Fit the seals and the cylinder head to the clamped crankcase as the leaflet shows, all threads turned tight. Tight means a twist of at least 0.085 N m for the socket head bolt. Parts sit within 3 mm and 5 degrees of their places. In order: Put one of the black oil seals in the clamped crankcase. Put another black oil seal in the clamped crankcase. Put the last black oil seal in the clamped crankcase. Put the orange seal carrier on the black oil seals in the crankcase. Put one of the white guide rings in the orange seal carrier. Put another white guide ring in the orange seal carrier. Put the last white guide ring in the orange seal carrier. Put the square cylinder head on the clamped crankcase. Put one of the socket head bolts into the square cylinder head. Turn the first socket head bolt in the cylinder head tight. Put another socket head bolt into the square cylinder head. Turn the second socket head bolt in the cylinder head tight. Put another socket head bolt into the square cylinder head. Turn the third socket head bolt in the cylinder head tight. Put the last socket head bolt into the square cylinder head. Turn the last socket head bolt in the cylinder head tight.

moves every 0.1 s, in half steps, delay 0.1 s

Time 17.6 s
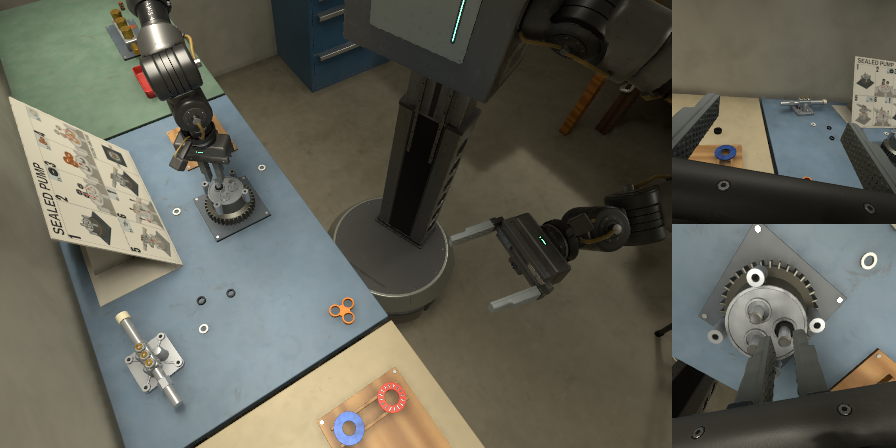C558 R431688401499600497401499511025e410595453 L553641319406507467467505594111e677616354

R494478394467504503500
R493498381465504504500
R494506379463504505500
R494512379464506507500
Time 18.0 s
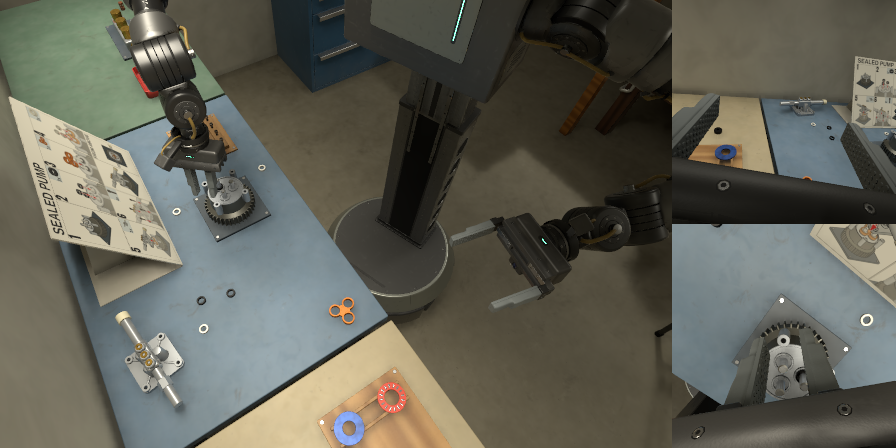C558 R430681381497597476401500513028e411595451 L553641318406507467467505594111e677615355

R494516383464506507500
R495522389466504506500e521542467
R493532401470504506500e521544472
R494546418474504505500e523552473
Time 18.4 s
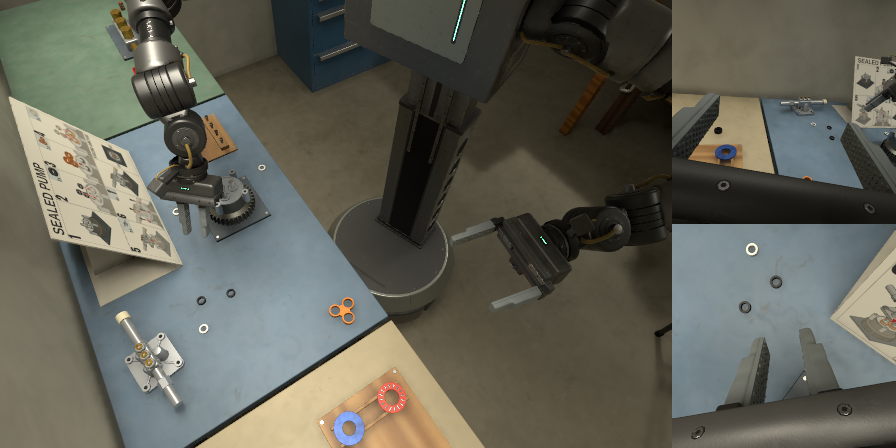C558 R429685355492587452401500517028e416604442 L553641318406507467467505594111e677615355

R494556435480502504500
R494558450486502504500
R495558463490502502500
R495556472
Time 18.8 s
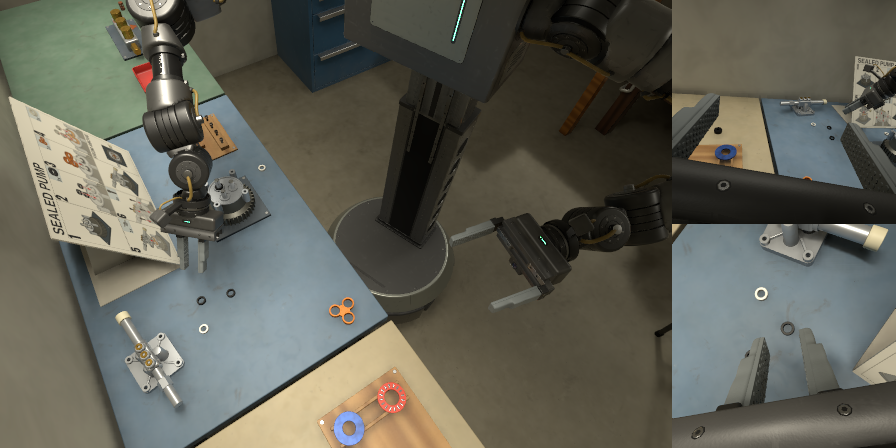C558 R428695342489581442402500519028e421615437 L553641318406507467467505594111e677616355

R496552480494500502500
R498542486
R498532490
R500518494
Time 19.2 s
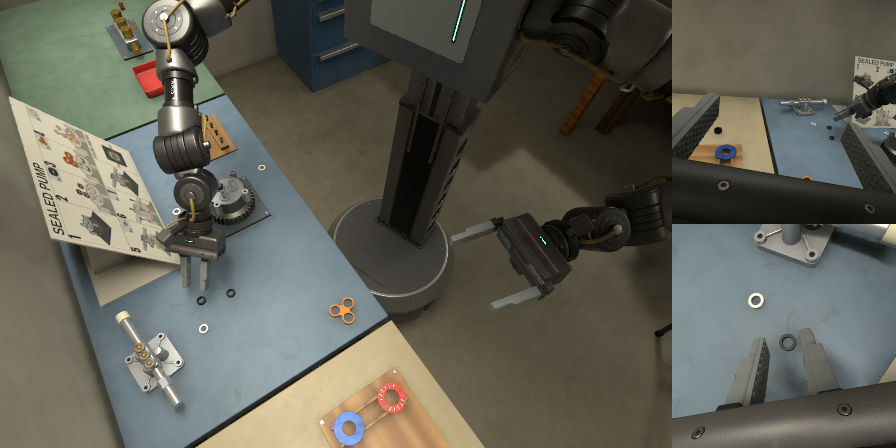C558 R427705338488579440402500519028e425621434 L553641318406507467467505594111e677616355

hold
hold
hold
R498510496
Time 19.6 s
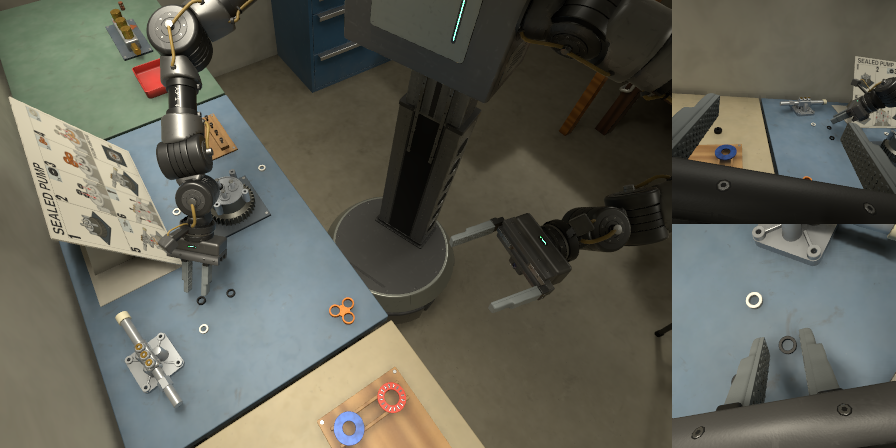C558 R427707337488579440402499519028e425622434 L553641318406507467467505594111e677616355

R499522492
R500534489
R499538487
R498532490
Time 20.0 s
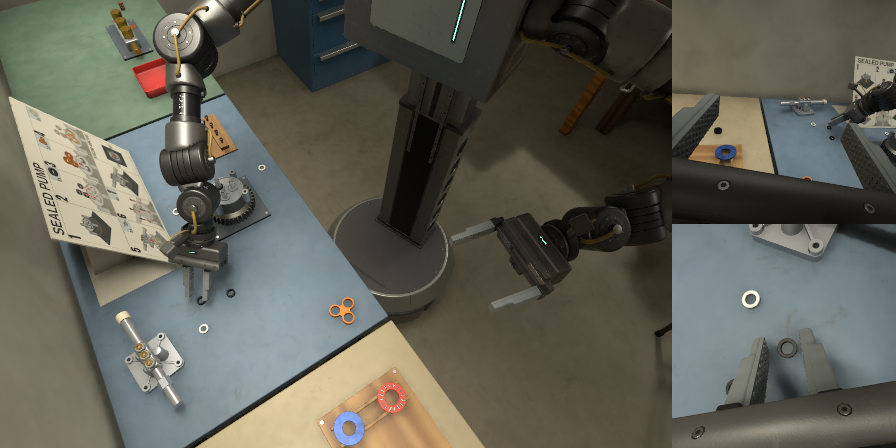C558 R427711336488579440402499519028e428624432 L553641318406507467467505594111e677616355

R500522494
R497510497
R500504500
hold
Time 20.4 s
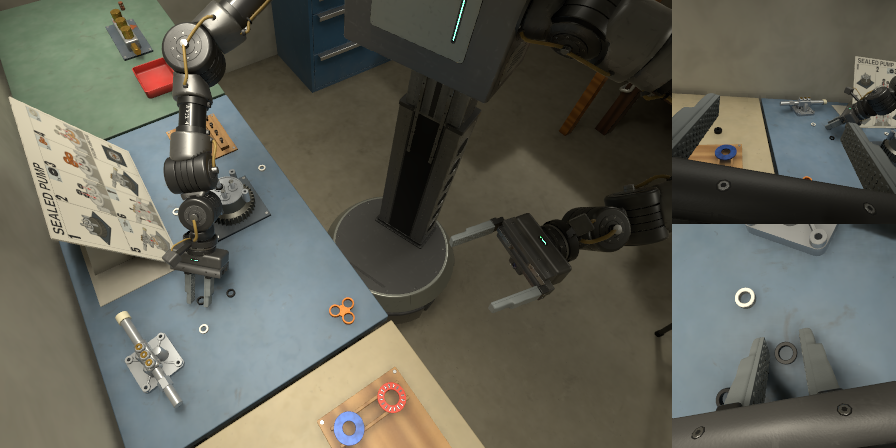C558 R427716334488579440402499519028e431628430 L553641318406507467467505594111e677616355

R501500502499500498486
R500500500
R500500500500500500500
hold
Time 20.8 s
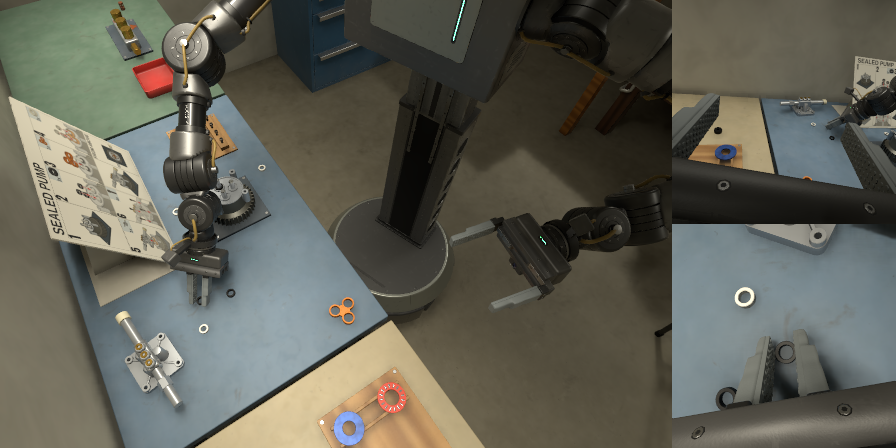C558 R427716334488579440402500519014e431628430 L553641318406507467467505594111e677616355

hold
hold
R500498500
R500484504
R500464511
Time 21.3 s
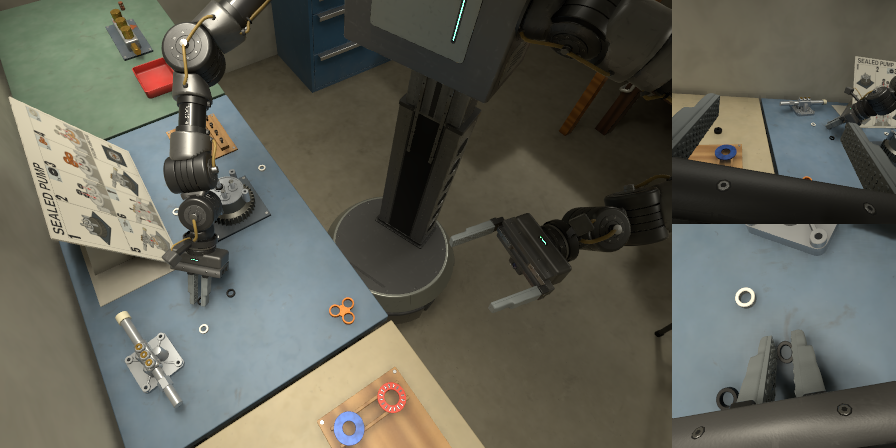C558 R427715335488579440402500519015e430627430 L553642318406507467467505594111e677616355

R504440520
R504420529
R506408539500502500500
R507404552
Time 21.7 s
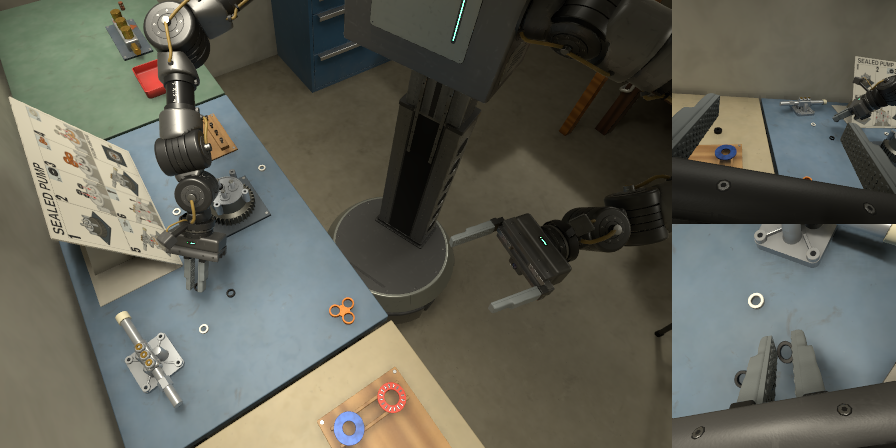C558 R428700340487579440402500520015e421618437 L553641318406507467467505594111e677616355

R509412568
R511426582500502500500e453448568
R512448595e461460571
R514466605502502499500
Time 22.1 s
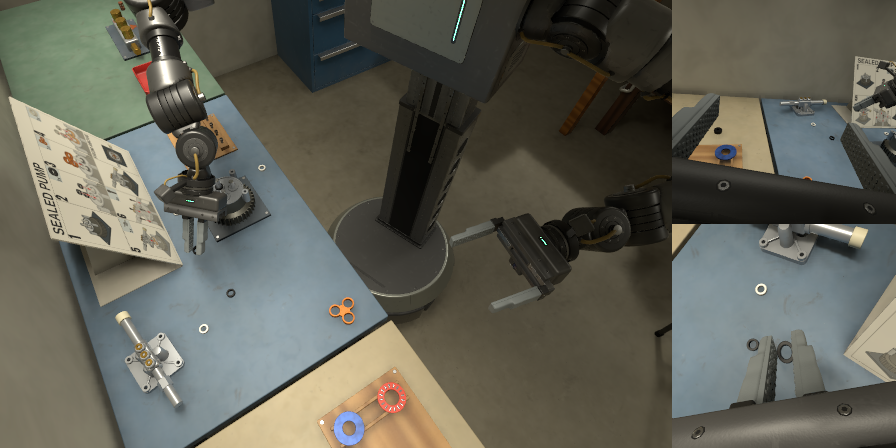C558 R430684356486578439402499521015e412607451 L553641318406507467467505594111e677616355

R516478610502502499500
R517482612500504500500
R515490613
R515500609501504497500
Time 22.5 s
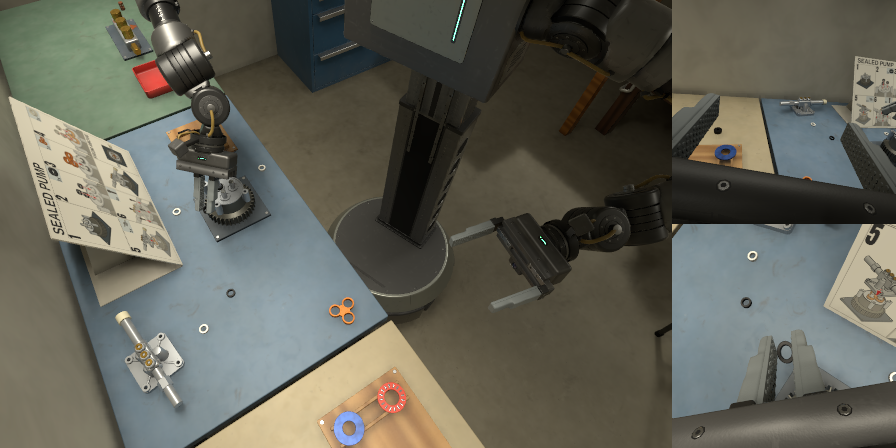C558 R433680379485578440403499523015e406605469 L553641318406507467467505594111e677616355

R511524589
R509544568502502499500
R506550539e501530534
R503540516e503522516
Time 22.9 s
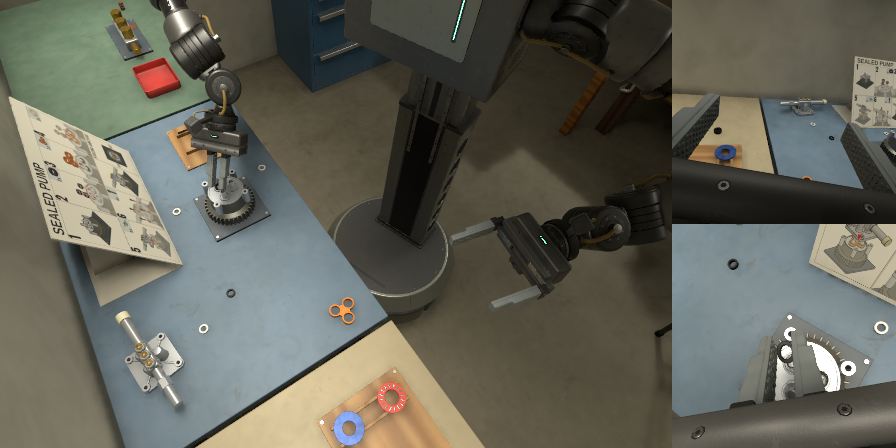C558 R435687393484579440403500525015e405610481 L553641319406507467467505594111e677616355

R502524504e502514506
Re501506502
hold
hold
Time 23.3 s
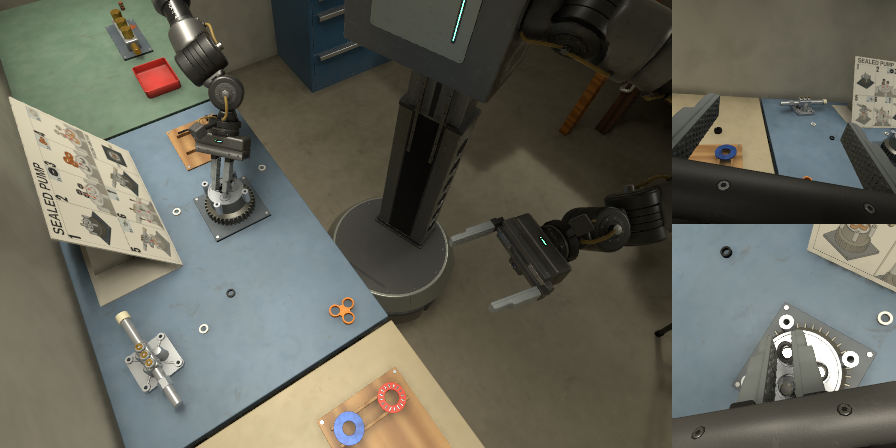C558 R435690393485579441403500525015e406612481 L553641318406507467467505594111e677616355

hold
R499504498
R499508498
R500508500
R501502502500500500504
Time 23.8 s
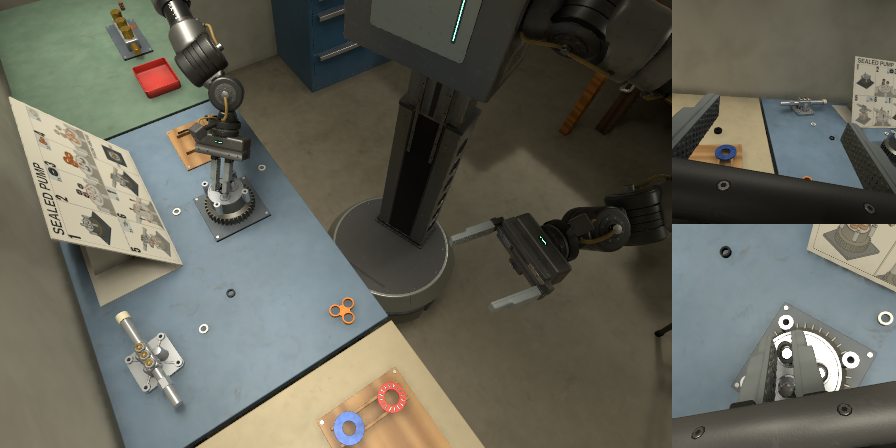C558 R435691393485579441403500525015e406612481 L553641318406507467467505594111e677616355

hold
R500500500
hold
hold
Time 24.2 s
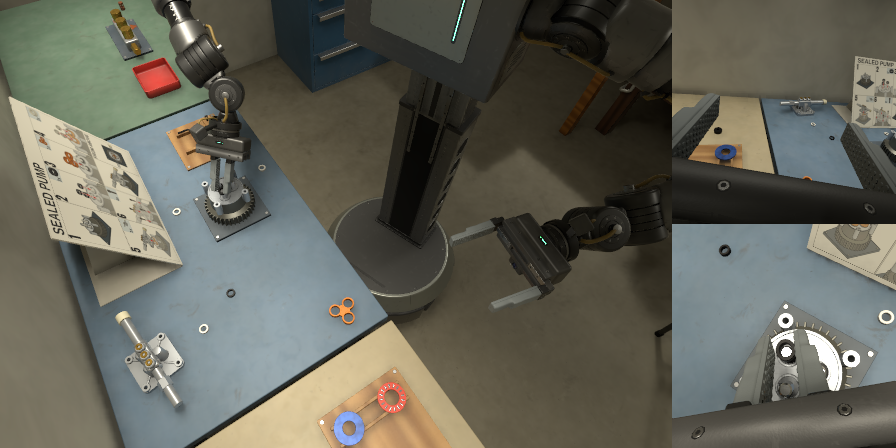C558 R435691393485579441403500525019e406612481 L553641319406507467467505594111e677616355

hold
hold
hold
R500500500500500500505
hold
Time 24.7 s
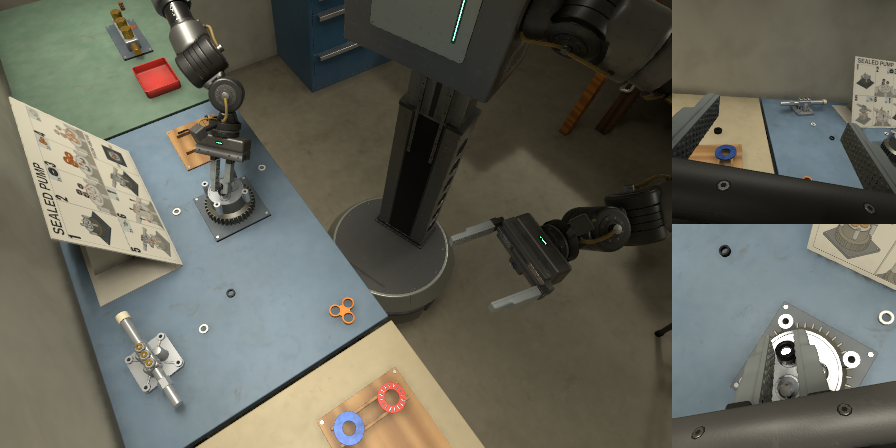C558 R435691393485579441403500525019e406612481 L553641318406507467467505594111e677616355

hold
hold
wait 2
R501498502506500498500
R501494502514500496500
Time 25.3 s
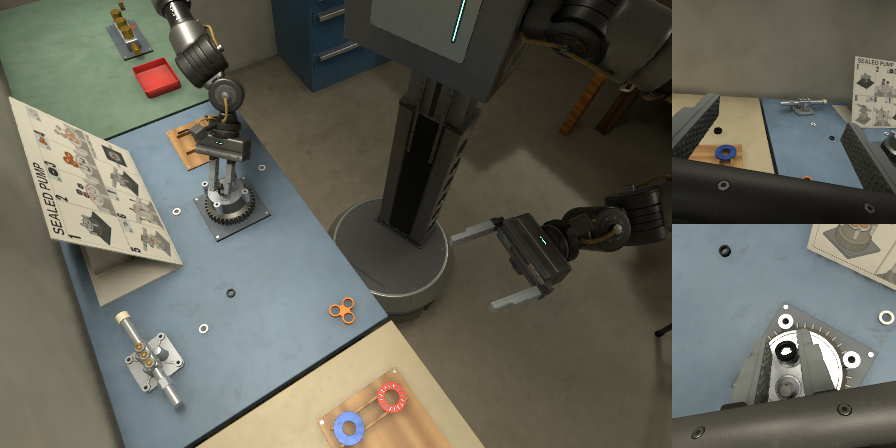C558 R435691393485579441403500525024e406612481 L553641319406507467467505594111e677616355

R501494502526500494500
R501496502534500492500
R501496502537500491500
R500496504541502489483
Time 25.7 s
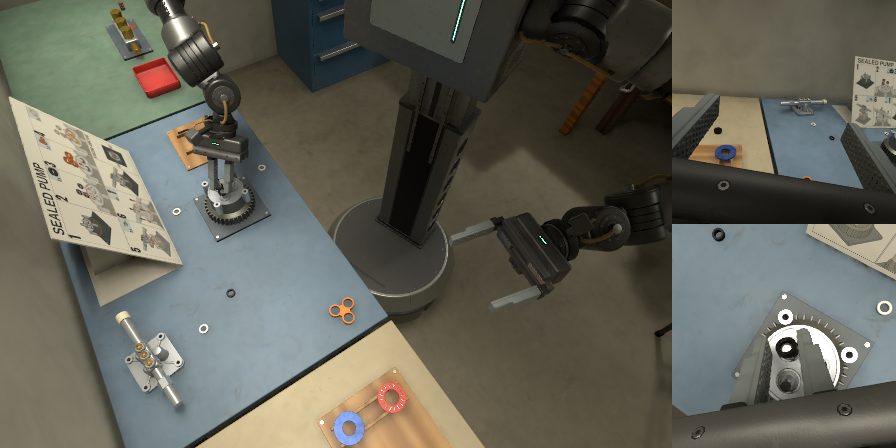C558 R435690394488587453403500524024e406606472 L553641319406507467467505594111e677616355

R499498507541502489500
R500498506542500491500
R502500506540500492500
R502500504535500492500
